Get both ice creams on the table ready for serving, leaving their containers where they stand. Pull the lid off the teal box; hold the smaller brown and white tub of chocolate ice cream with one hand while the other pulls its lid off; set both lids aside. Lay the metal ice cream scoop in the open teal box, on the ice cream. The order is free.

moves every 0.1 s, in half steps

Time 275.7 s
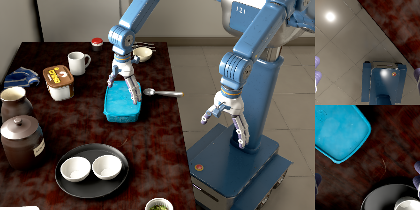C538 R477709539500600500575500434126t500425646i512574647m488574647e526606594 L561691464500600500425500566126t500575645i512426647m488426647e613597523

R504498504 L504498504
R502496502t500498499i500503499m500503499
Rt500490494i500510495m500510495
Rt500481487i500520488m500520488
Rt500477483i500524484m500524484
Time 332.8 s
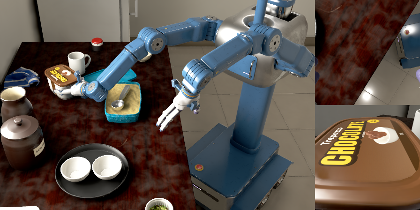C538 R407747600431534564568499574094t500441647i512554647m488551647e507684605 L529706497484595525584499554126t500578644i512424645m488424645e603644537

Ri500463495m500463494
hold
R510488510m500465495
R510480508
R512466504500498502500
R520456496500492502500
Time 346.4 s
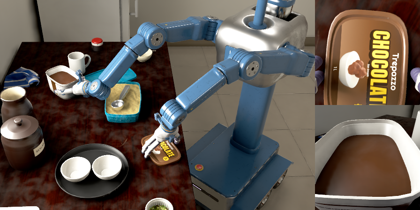C538 R408747601428534560564500577110t500433645i512561647m488560647e506679607 L515752508486595527588499548126t500573646i512428646m488428647e590669537

Rt500482496i500521497m500522497 Lt500505500m500495500
Rt500489497i500512497 Lt500501500
Rt500497499i500504499m500503499 Lm500501500
Rt500501501
Rt500502501
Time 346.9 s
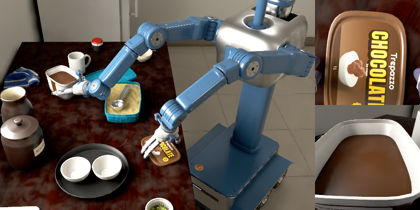C538 R408747601428534560564500577126t500420643i512578645m488578644e506679607 L515752508487595527588499548126t500575646i512426647m488426647e590669537

hold
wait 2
R510496504 L510490508
R514496500 L512480506
R518496490 L516462500
R520494482 L518446496
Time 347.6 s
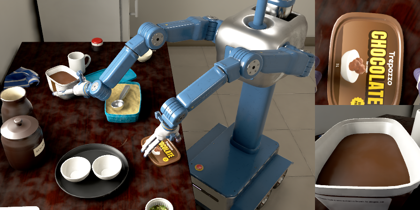C538 R409747600428534560564500577126t500421643i512578645m488578645e507678606 L516750507486595527588499548126t500575646i512426647m488426647e591667537

R516494476 L520438494
R509494472 L522436494
R503496470500496500500 L522448496
R501496470500490500500 L520466500
R503496470500484502500 L516482506
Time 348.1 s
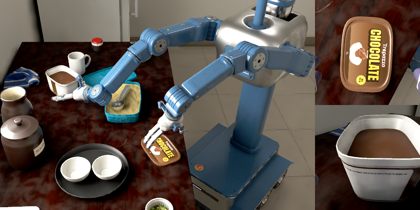C538 R409747591427535559563499578126t500421643i512578645m488578645e509683601 L518734503486595527588500548126t500575646i512426647m488426647e594661536

R505494468500478502500
R505494472500478500500i500497501
R502494478500480500500i500496501
R508492488500486500500i500495502
R520488496500492500500i500495502
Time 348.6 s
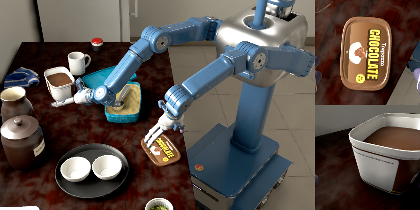C538 R409747581417534545547500588126t500421643i512579644m488578645e511679600 L518733502486595527588499548126t500575646i512426647m488426647e594661536

R538478499
R554468499i500499500
R560458497i500501500
R558454495500500500500
R546460495
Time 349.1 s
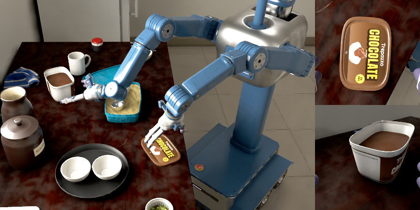C538 R421739578416534543545500589126t500422643i512577645m488578645e516664599 L518733503487595527588499548126t500575646i512426647m488426647e594661536

R532470497
R518482498
hold
hold
R504498506
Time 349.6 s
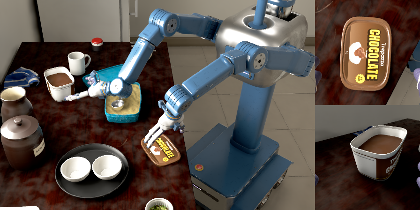C538 R425735577416534543546500589126t500422643i512577645m488578645e519660599 L518733503486595527588499548126t500575646i512426647m488426647e594661536

hold
hold
L512500510
hold
hold
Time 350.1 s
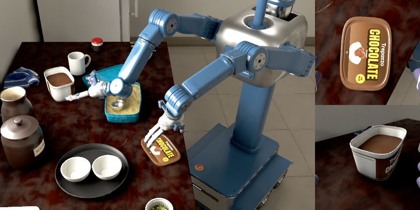C538 R425735577416534543546500589126t500422643i512577645m488578645e519659599 L518733502486595527588499548126t500575646i512426647m488426647e594661536

done
